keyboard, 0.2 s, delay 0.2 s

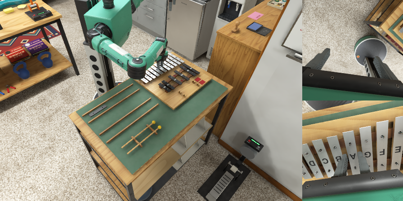R 67 993 1197, 0 100 0, 72 0 69, 26. L 171 744 1655, 0 100 0, -33 0 -94, 110. Base. Camera 1054, 0 76 65, 100 0 0

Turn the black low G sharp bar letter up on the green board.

R> a18 r15 s25 e4
